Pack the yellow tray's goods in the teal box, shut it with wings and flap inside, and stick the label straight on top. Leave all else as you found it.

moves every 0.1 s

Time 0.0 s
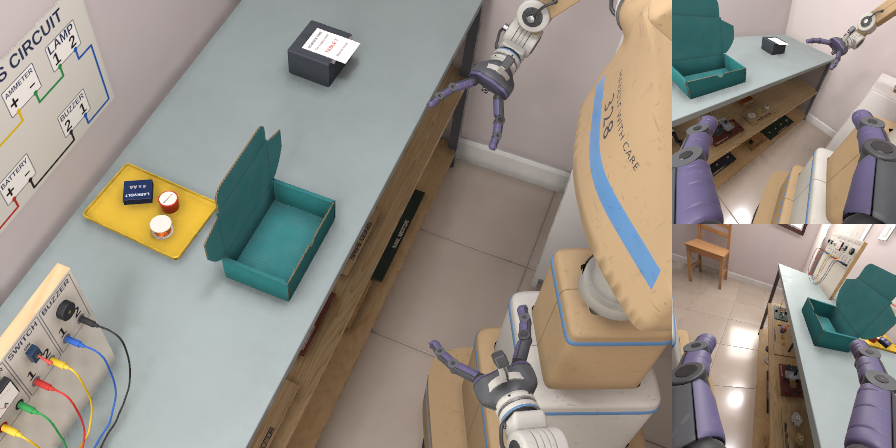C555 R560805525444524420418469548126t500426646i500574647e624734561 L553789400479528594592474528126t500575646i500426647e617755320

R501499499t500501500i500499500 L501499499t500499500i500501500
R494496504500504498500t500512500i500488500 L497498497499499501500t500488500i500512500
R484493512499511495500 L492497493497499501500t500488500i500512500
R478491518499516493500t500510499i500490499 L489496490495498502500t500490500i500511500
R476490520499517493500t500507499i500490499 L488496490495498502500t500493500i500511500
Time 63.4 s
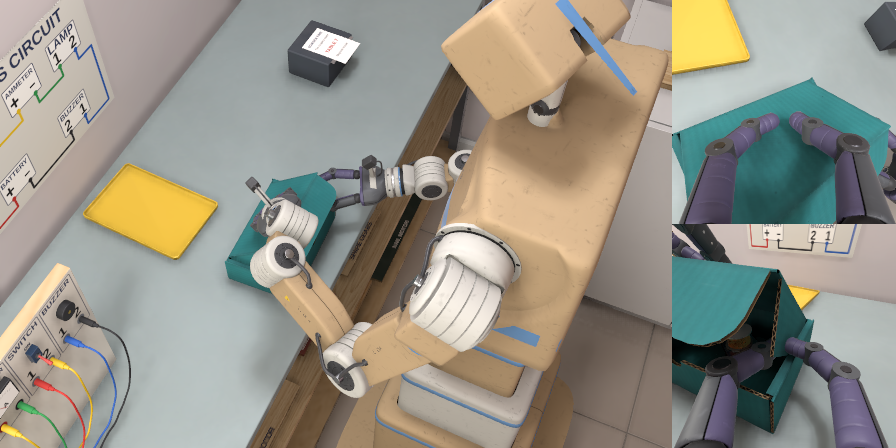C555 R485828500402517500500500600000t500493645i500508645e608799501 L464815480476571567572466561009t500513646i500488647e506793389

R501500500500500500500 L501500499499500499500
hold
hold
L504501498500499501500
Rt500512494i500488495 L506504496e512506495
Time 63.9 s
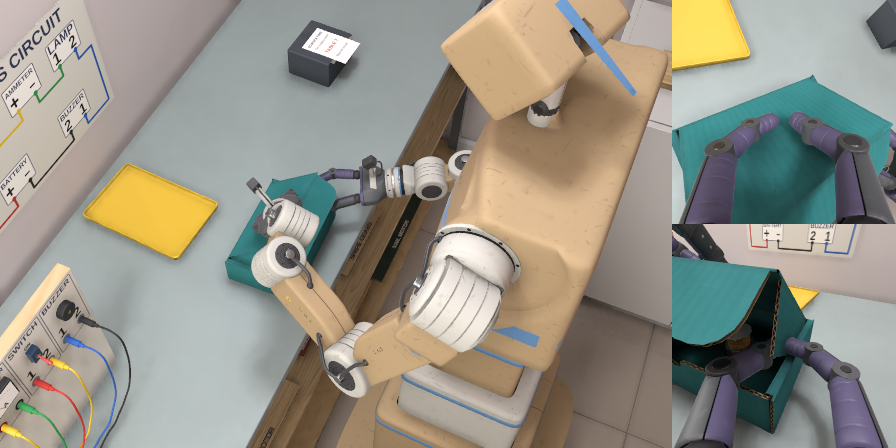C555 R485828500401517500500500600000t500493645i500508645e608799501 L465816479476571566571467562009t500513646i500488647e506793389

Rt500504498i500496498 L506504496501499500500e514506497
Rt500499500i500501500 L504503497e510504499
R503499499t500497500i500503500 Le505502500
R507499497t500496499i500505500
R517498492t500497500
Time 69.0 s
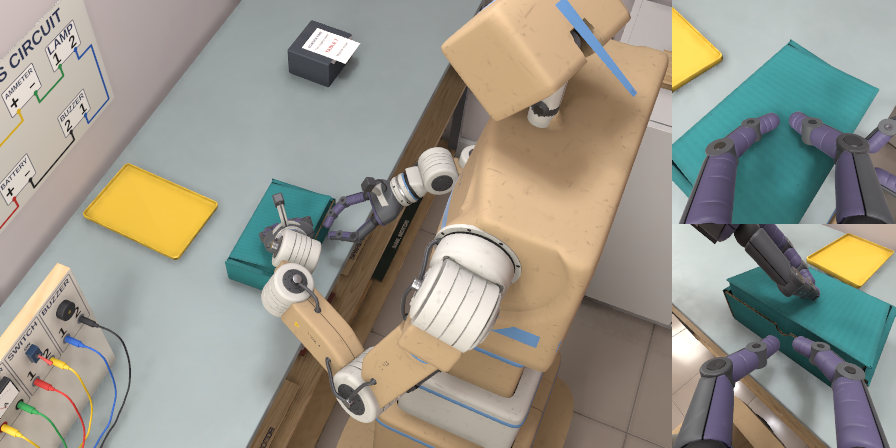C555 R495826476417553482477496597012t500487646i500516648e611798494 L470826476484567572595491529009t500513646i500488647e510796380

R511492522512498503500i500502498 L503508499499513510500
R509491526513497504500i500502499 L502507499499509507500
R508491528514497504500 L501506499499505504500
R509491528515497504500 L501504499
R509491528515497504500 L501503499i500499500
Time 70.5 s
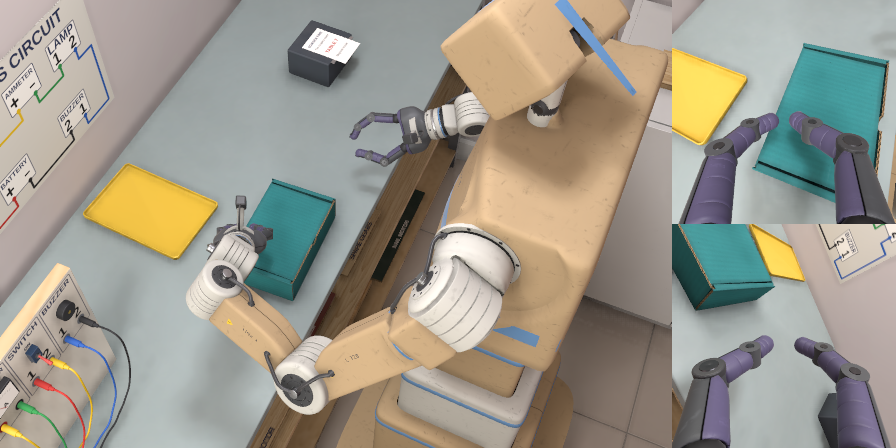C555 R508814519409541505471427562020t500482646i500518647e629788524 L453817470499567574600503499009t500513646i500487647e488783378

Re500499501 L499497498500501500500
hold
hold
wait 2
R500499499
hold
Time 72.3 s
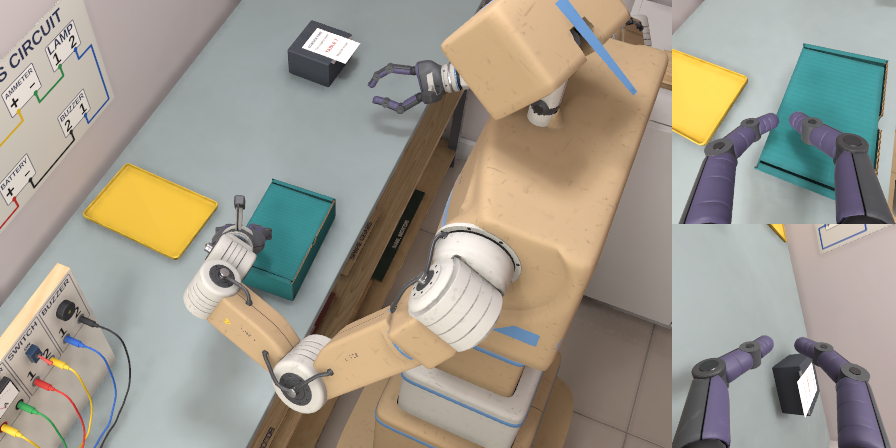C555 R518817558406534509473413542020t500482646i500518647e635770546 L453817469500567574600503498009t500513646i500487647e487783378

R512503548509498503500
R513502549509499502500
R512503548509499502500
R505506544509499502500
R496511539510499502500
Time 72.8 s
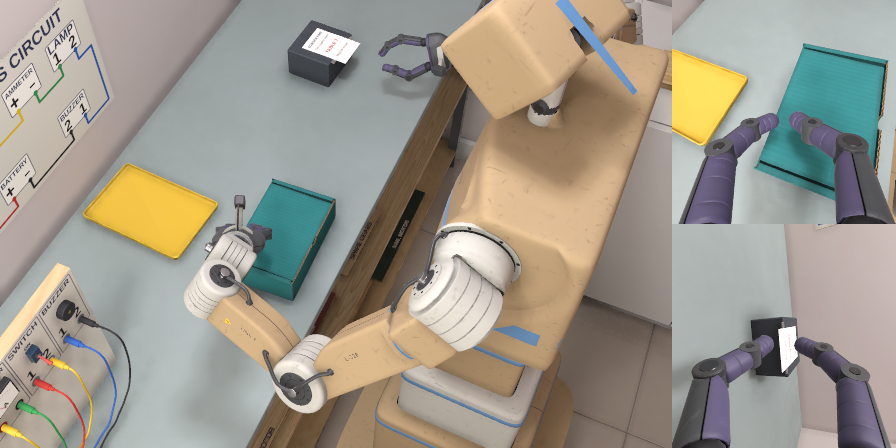C555 R524820587404527510476406524020t500482646i500518647e630768552 L453817469499567574600503498009t500513646i500487647e487783378

R483517530510499502500
R473521521510498502500
R480514510506499501500
R493503503
hold
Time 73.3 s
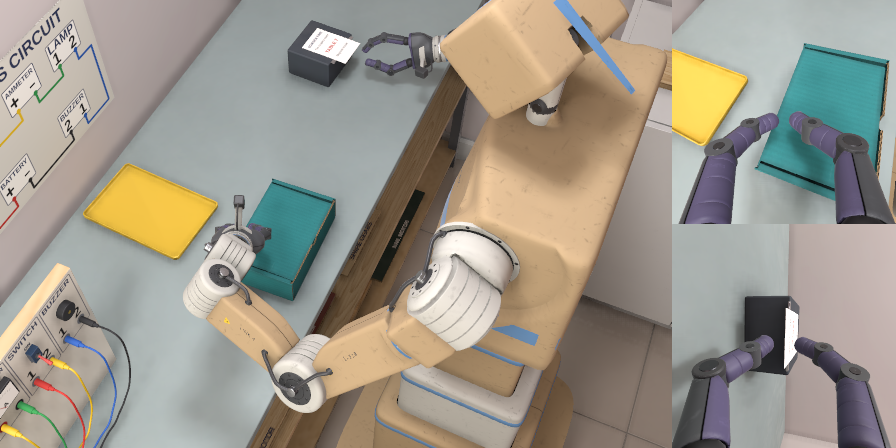C555 R515828597403522511479403511020t500482646i500518647e614776553 L453817470500567574600503498009t500513646i500487647e487783378

hold
hold
hold
hold
hold
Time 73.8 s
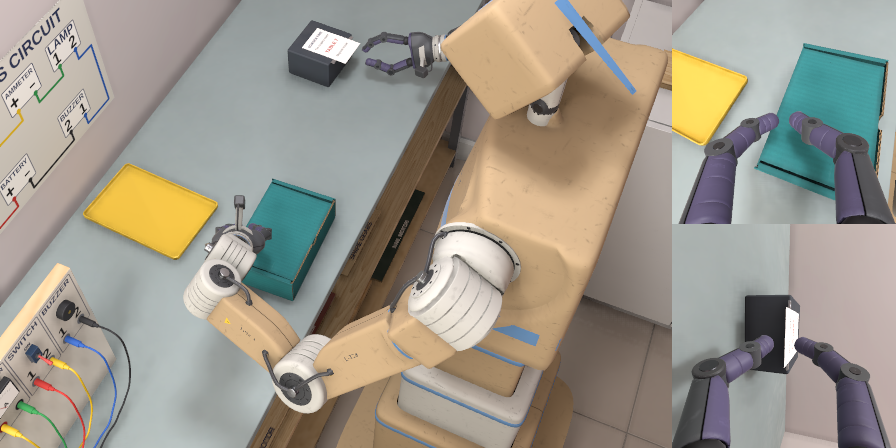C555 R516828597403523511479403512020t500482646i500518647e615775553 L453817469500567574600503498009t500513646i500487647e487783378

R501497498
hold
hold
hold
R492501501501501502500
R484504504502501503500
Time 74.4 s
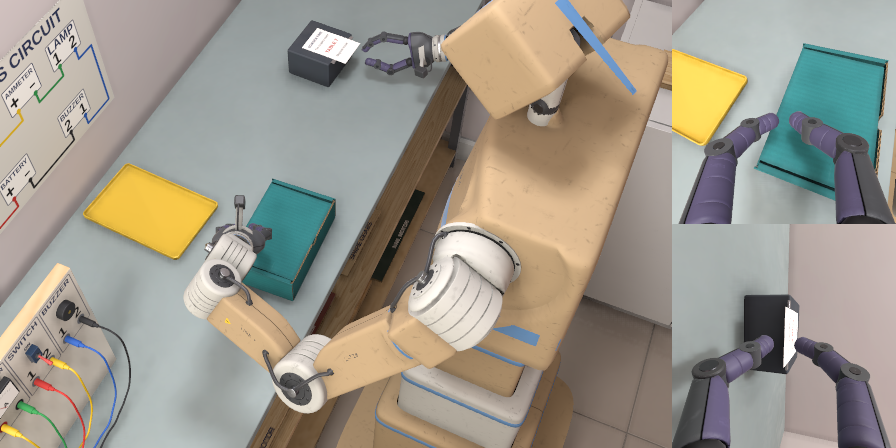C555 R514828598403522512480403511020t500482646i500518647e613776553 L453817469499567574600503498009t500513646i500487647e487783378

R481502507502501502500
R483500507t500505500i500495500
R488499505
R493498503t500505500i500495500
R497498500t500501500i500499500
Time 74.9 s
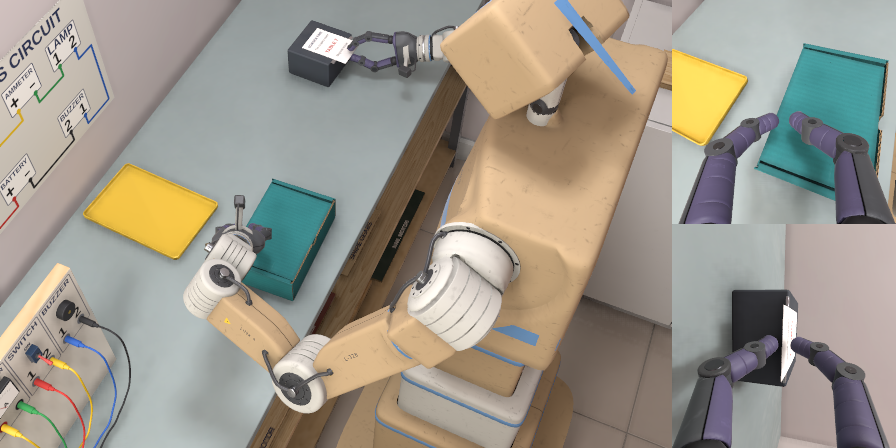C555 R507829601403519513482402510010t500487646i500514647e603778554 L453817469499567574600503498009t500513646i500487647e487783378

Rt500505498i500493497
Rt500502500i500497500
Rt500504499i500494498
Rt500502501i500498501
Rt500503501i500497501
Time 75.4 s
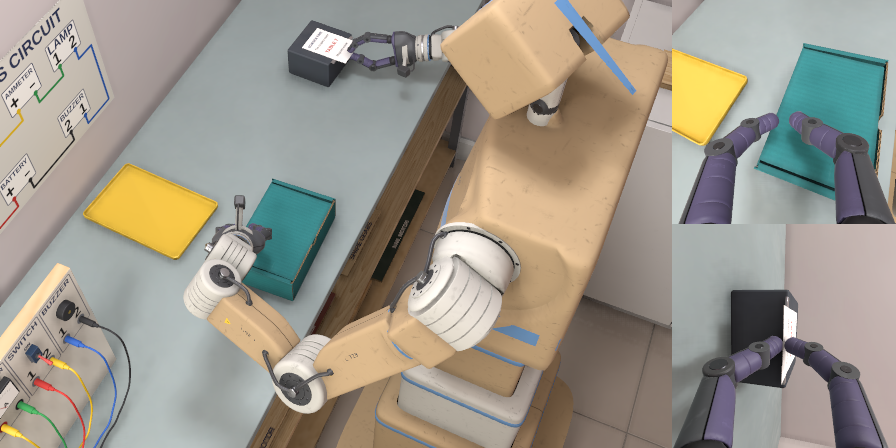C555 R506829601403520513481402510000t500491645i500508645e602778554 L453817469500567574600503498009t500513646i500487647e487783378

Rt500503501i500498501
Rt500502500
Rt500506497i500491496
Rt500512494i500482491
R500498499t500515491i500477487
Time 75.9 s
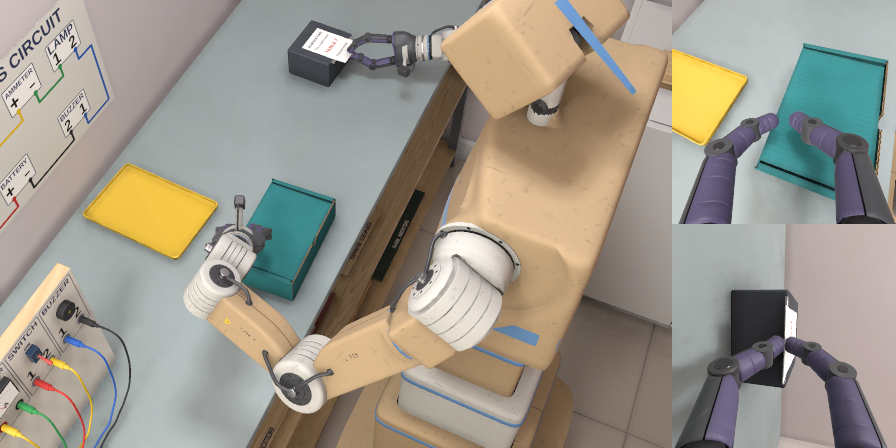C555 R506829601403520513482402510000t500493646i500507647e603778554 L453817469500567574600503498009t500513646i500487647e487783378

hold
Rt500515492
Ri500478488
hold
hold
R501493499497500495500
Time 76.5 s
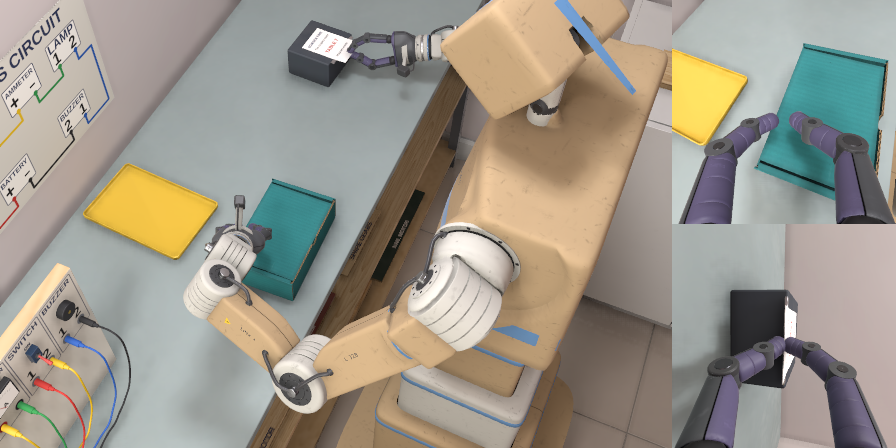C555 R506829601403520513482402510000t500495645i500506646e602778554 L453817469500567574600503498009t500513646i500487647e487783378

R501486499495500490500t500514493
R501480499495500490500
R503476498495500491500
R506471496
R509468493e522479509
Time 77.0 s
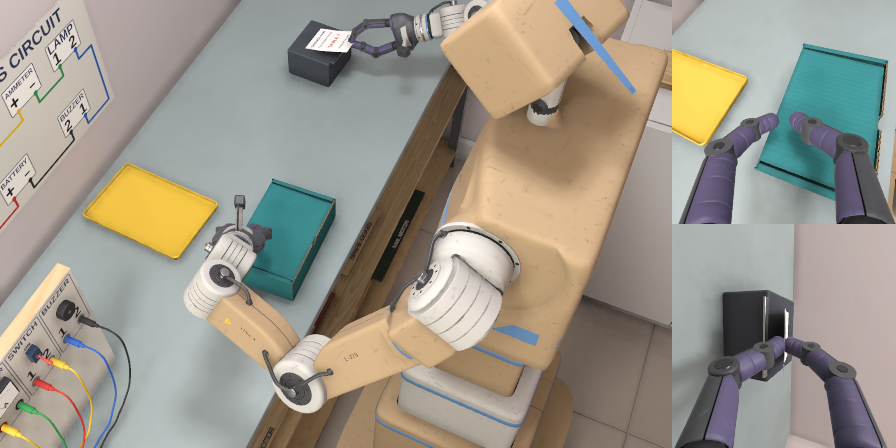C555 R507819601407535512467407518000t500495645i500506646e612769559 L453817469500567574600503498009t500513646i500487647e487783378

R510468485500499500500
R509472475
R501482462500498500500 Le496497499
R493493451
R488498445500498501500 Le495496497
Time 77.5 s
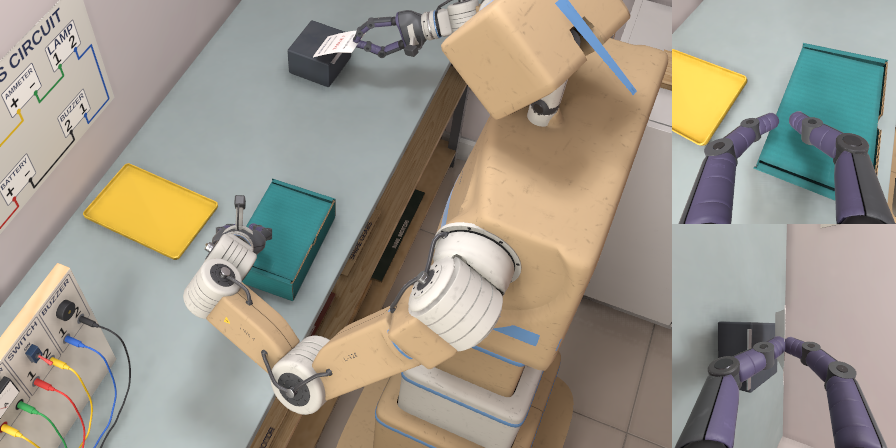C555 R509809585407536510466408518000t500495645i500506646e623762560 L453817469500567574600503498009t500513646i500487647e487782378

R488498446500498501500
R489499445500497501500
R489499444
R488499444500498500500
R488498445500498500500
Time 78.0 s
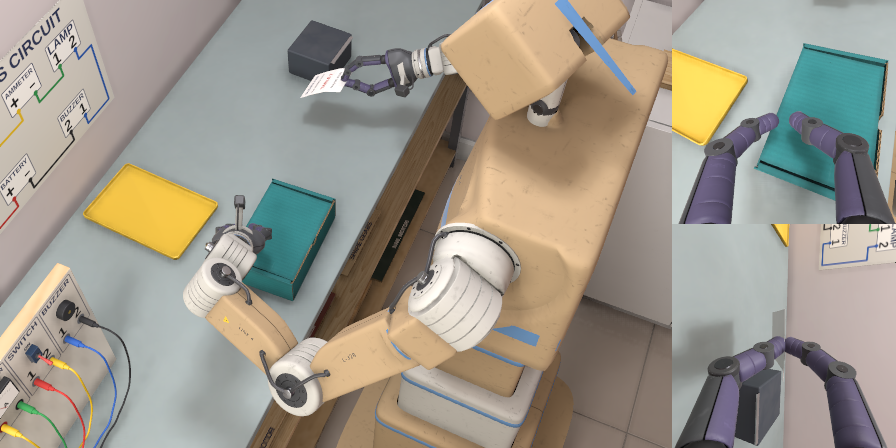C555 R502809556407535507466407517000t500495645i500506646e623773552 L453817469499567574600503498009t500513646i500487647e486782377

R489499446500497500500
R489499445
R488499445500498500500
R488499446500498500500
R488499446500498500500
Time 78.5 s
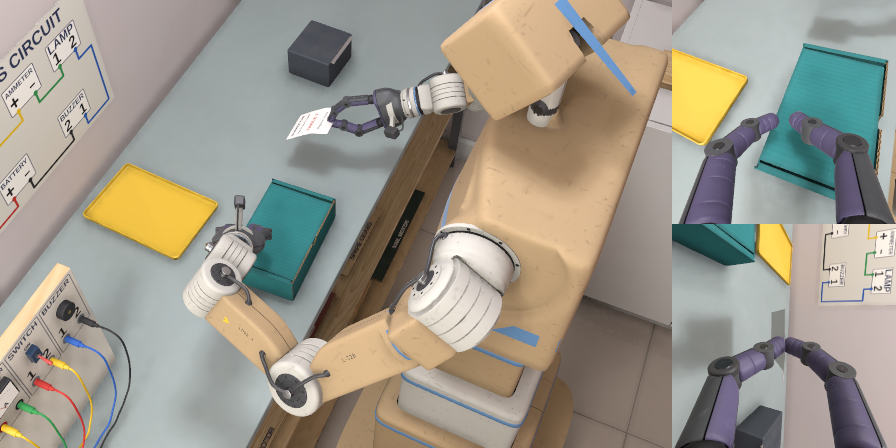C555 R495810528407536503465407515000t500495645i500506646e617787537 L453817469500567574600503498009t500513646i500487647e486782377

R488500446500498501500e483523462
R487501448500498501500e481520460
R485502451 L500499499
R484503455500499500500
R484504457
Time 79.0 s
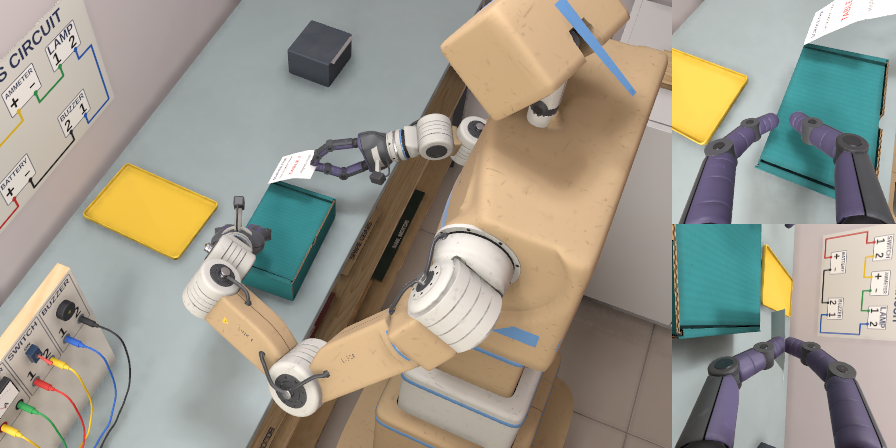C555 R486811501406535501466407514000t500495645i500506646e607798515 L453817469500567574600503498009t500513646i500487647e486782377

R484505458
R483505458 L501498499500501500500
R483505459
R484504461
R490502475
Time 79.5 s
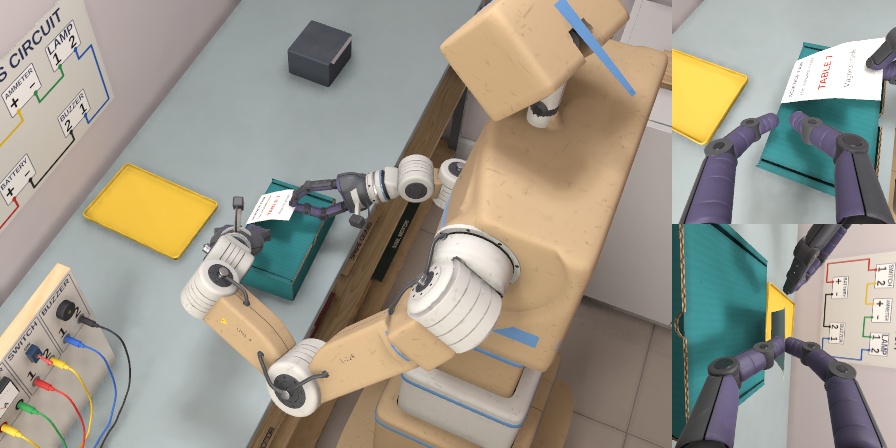C555 R477814479406535501466407514000t500495645i500506646e596800495 L453817469500567574600503497009t500513646i500487647e486781377

hold
hold
hold
hold
hold
R502499501
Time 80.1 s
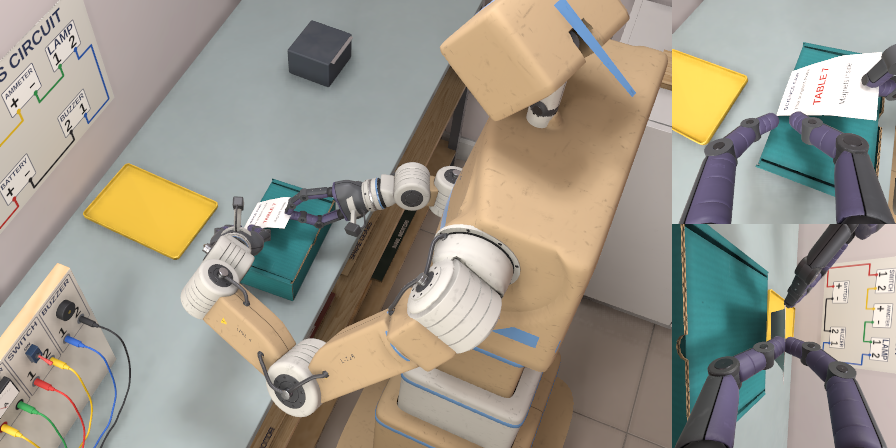C555 R476815476406535501466407514000t500495645i500506646e595799493 L453817469500567574600503497009t500513646i500487647e486781377

R502499502
hold
hold
hold
R503505498500501498500 L504502504
R504511497499502497500 L506506507
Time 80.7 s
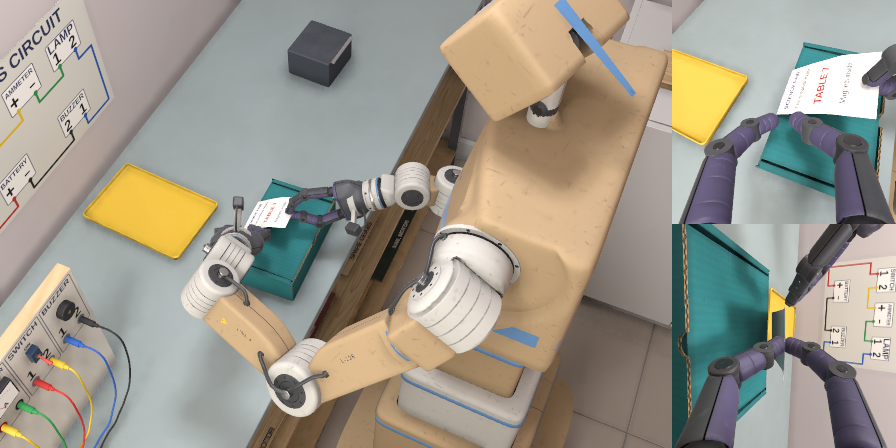C555 R476816477407536501465408514000t500495645i500506646e595799493 L453818469500567574600503497009t500513646i500487647e486781377

R507512496499501498500 L507508508
R508511497 L506507508
R508509498 L506507507
R507508498 L506507507
R504504499 L505504504
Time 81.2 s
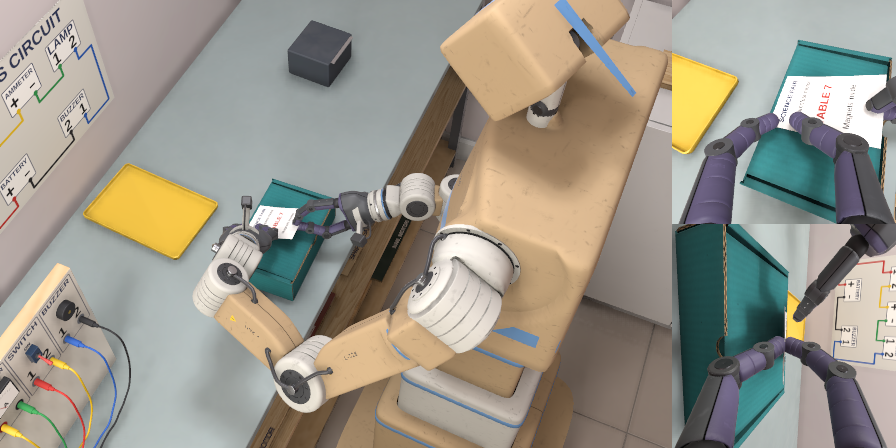C555 R479822475407538502463408516000t500495645i500506646e598799492 L456823473500567574600502497009t500513646i500487647e488783380

hold
hold
hold
L504503504
L507508509
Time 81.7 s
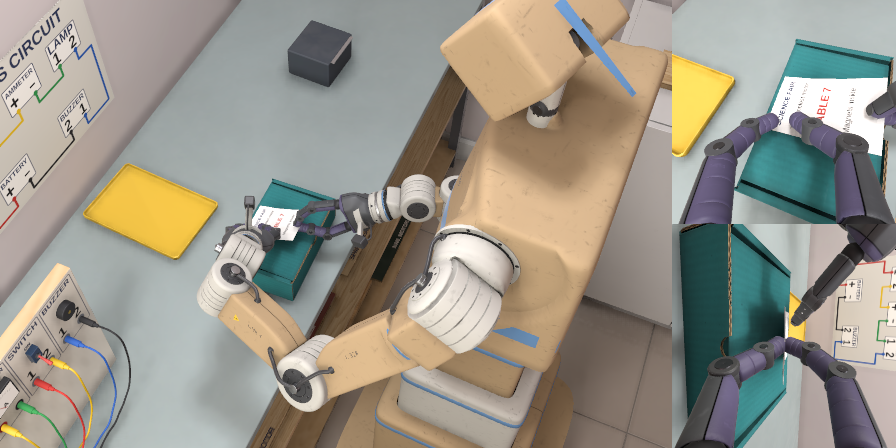C555 R479822475407538502463408516000t500495645i500506646e598799492 L457824474500567574600502497009t500513646i500487647e489784380

L508510510
L507509508
L505507505
L503506503
L503506502
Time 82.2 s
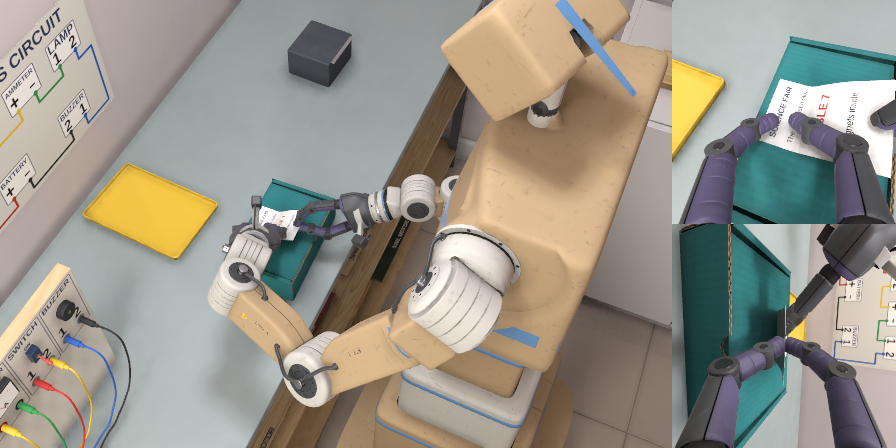C555 R479822475407538502463408516000t500495645i500506646e598799492 L459828478500567575600503497009t500513646i500487647e491785382

L503507502
hold
L502507501
Lt500502501
hold
Rt500510495i500483491 Li500500501
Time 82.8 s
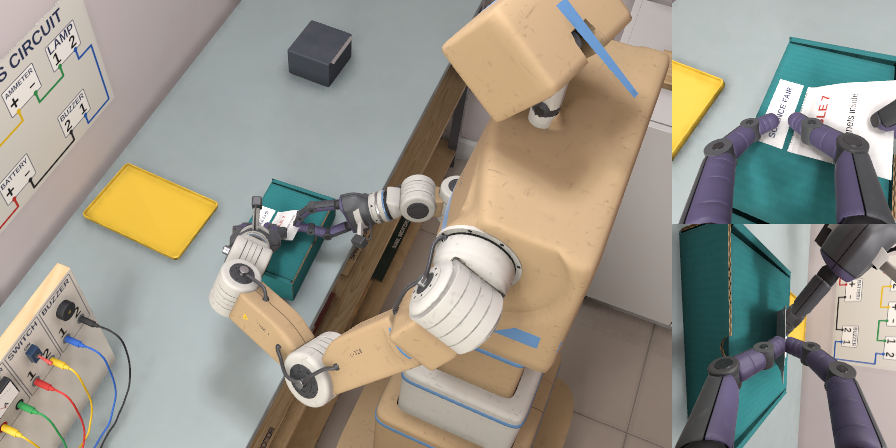C555 R479822475407538502463408516000t500495645i500506646e598799492 L459829478500566575600503497008t500512645i500487646e491786382

Rt500503499i500494498
Rt500499500i500501500 Lt500502502
Rt500497500i500503500
Rt500495500i500505500
Rt500491500i500508500 Lt500503502
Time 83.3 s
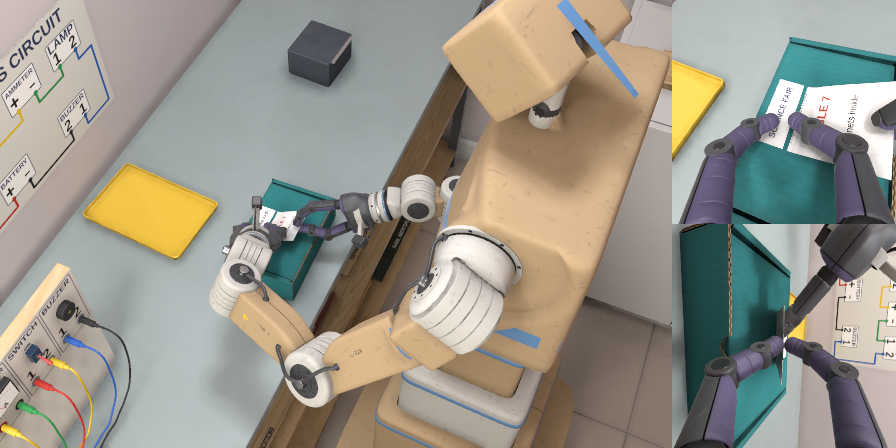C555 R480822475407538502463408516001t500491645i500509646e598799492 L459829478500566575600503497008t500512646i500488647e491785382

Rt500490500
Rt500492501
R502499500t500495501
R509499497 Lt500504502
R518499494
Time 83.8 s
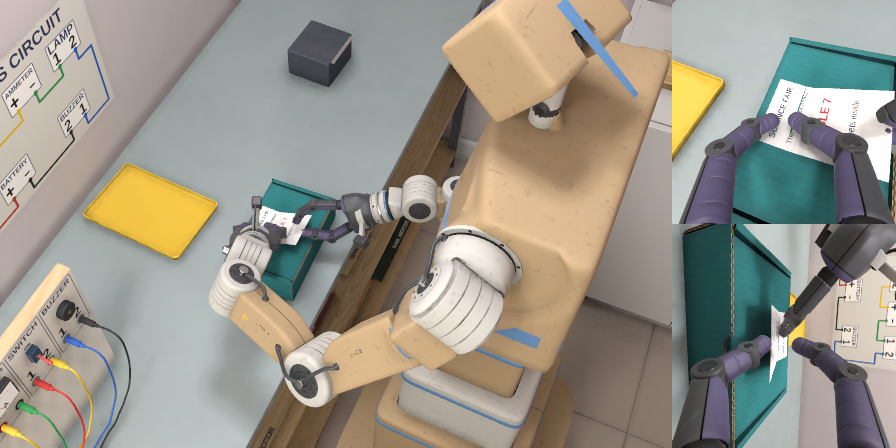C555 R481822474407538502463408516021t500478647i500515646e599799492 L459829478501566575600502497008t500512646i500488647e491785382

R529499489t500503499
R537498485t500505498 L502507500t500502501
R529498487t500507498
R515498494499500499500t500507498 Lt500492498
Rt500503500 Lt500492498
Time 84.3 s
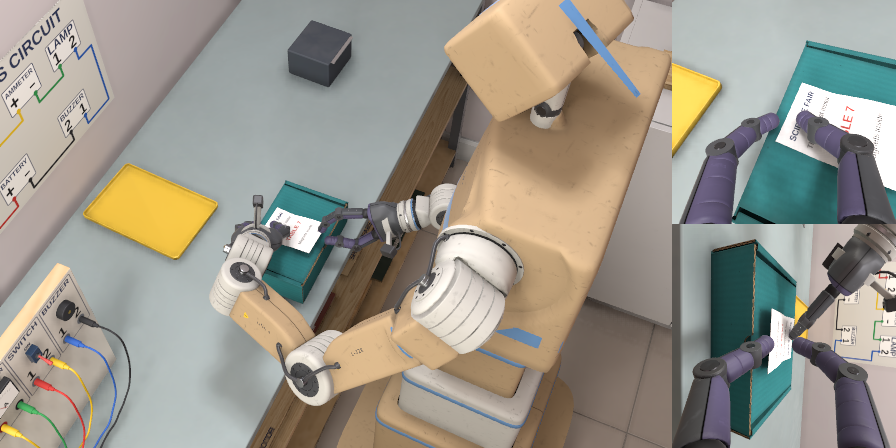C555 R492822469407538501463408515017t500482646i500515646e609798489 L460828479501566575600501497016t500520648i500488647e491785383

R499499501t500501500 Lt500491498
R500499501t500493500i500507500 L498507499t500490498
R502498505496501498500t500492500 L498500499498501502500t500489497
R504497509491502496500 L500494500498502502500t500488497
R505496511489503496500 L510493507t500492497
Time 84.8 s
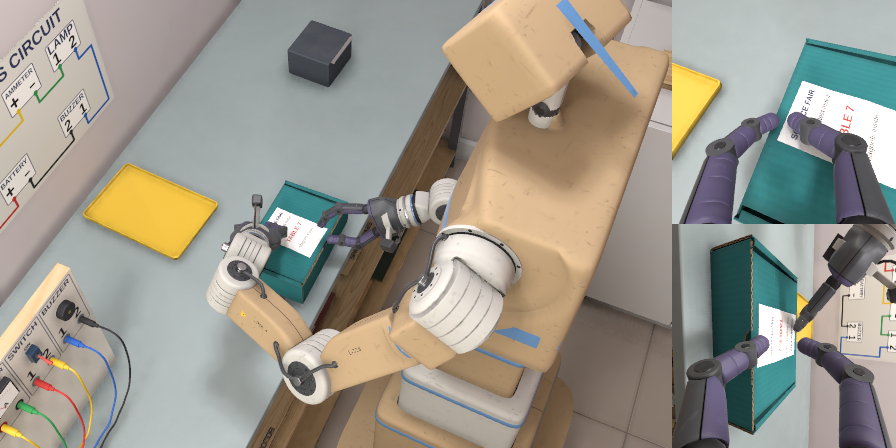C555 R493822472409541501460411523028t500477646i500521646e610798490 L460828479502567574600502495006t500510645i500488647e490785383

R507495511489503496500i500502500 L523495513t500501500
R508495511489502496500e503500512 L530497515t500505501
R507495510489502496500e502501513 L528499515
R506496512490503495500 L517505510t500503501
R506496511490503495500 L506508503
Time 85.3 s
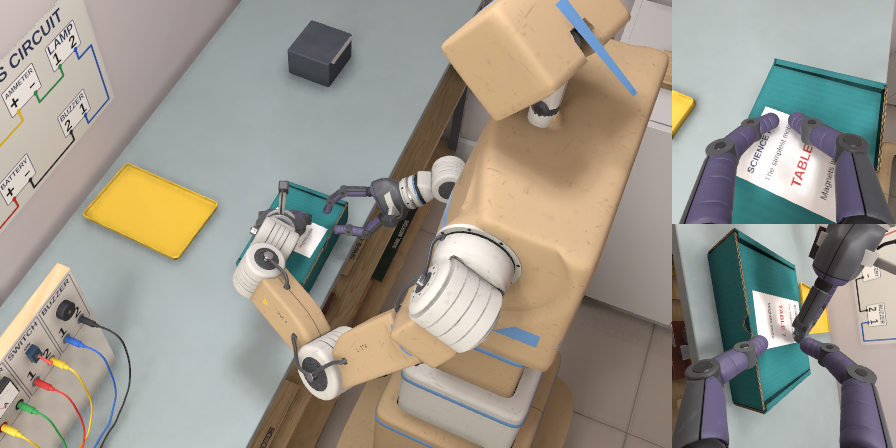C555 R496820477412548496455421542030t500476646i500523646e612798495 L471828485502567574600503495008t500512646i500488647e496789386

R506496511489503496500 L501501499
R506495510489502496500 L503494497i500499500
R506495511489502496500 L514493493
R506496511489503496500 L526496488
R507496510489503496500 L532499485
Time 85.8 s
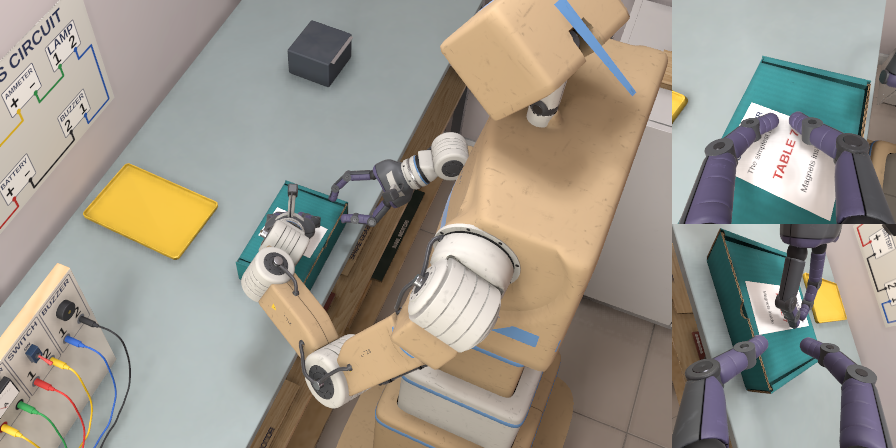C555 R499819483416553490452435559031t500476646i500523646e614798503 L477827483502567574600503495009t500513646i500487647e500791382

R506495510489502496500 L529501485e515508481
R506495511489502496500 L519505490
R506496511489502496500 L507508497
R506496511489502495500 L501502500
R505496510489502495500 L499493498
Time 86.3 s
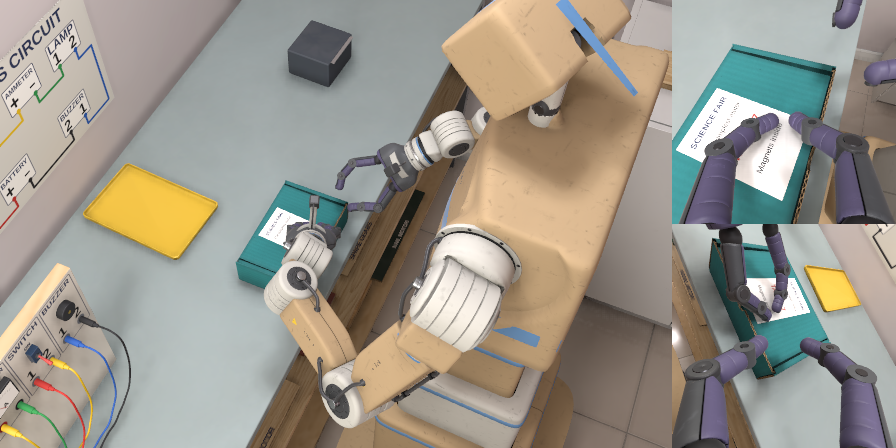C555 R502817489419557483451452573031t500476646i500523646e613796518 L485829478502567574600503495009t500513646i500487647e505794377

R506496510489503495500 L491492491
R507496510489503496500 L485496484
R506496510489502496500 L489504487
R506496510488502496500 L496508494
R506497510488502495500 L500501499
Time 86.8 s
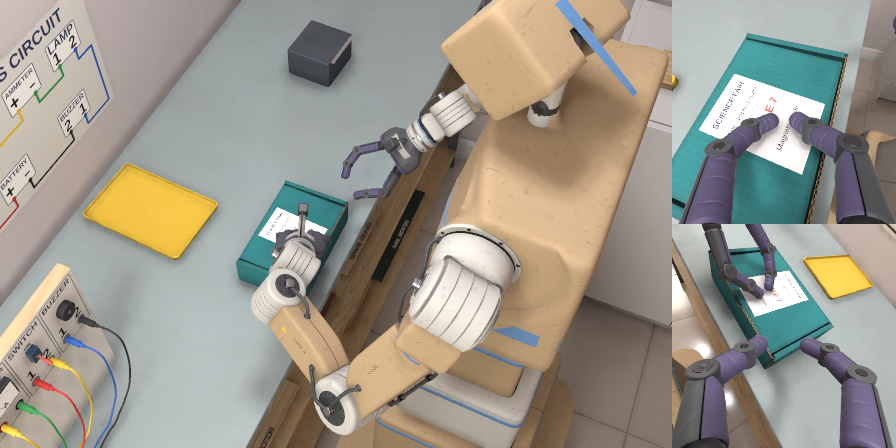C555 R505815494422559476452469582031t500476646i500523646e611790534 L480829474502567574600503495009t500513646i500487647e503793374

R507496511489502495500 L500493497
R506496511489502495500 L496492489
R506496510488503495500 L492496480
R506496510489503495500 L494502484
R505496509490502496500 L499506493
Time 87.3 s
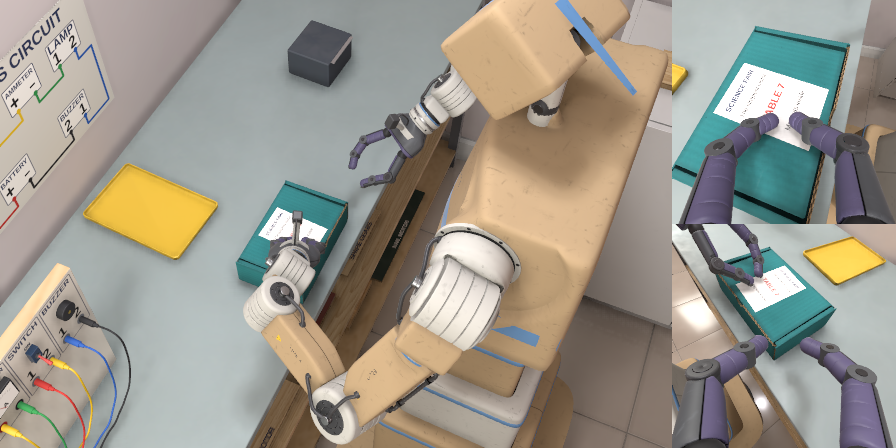C555 R509814501427559467455494589031t500476646i500523646e611783546 L478828468502567574600503495009t500513646i500487647e502792369

R504497506493501498500 L500505499
hold
hold
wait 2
R500499499
R499499498
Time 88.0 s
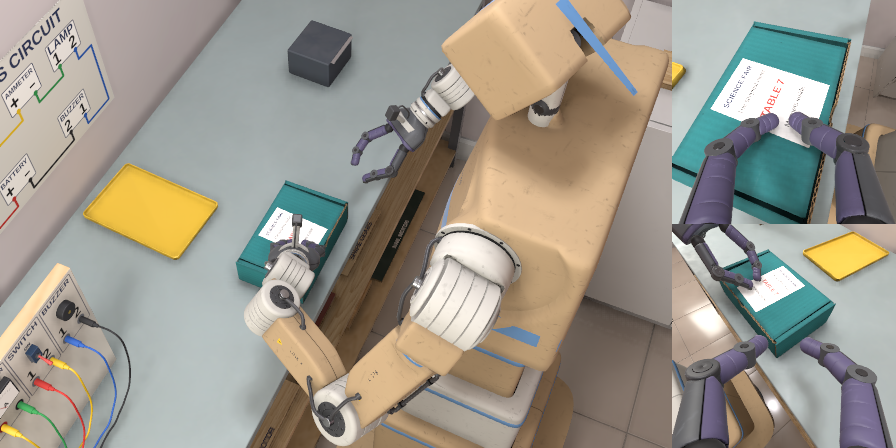C555 R509813502427558464456500590031t500476646i500523646e611781548 L478829468502567574600503495009t500513646i500488647e502792369

hold
hold
hold
L501490498
L501481494500499500500t500507501i500493500
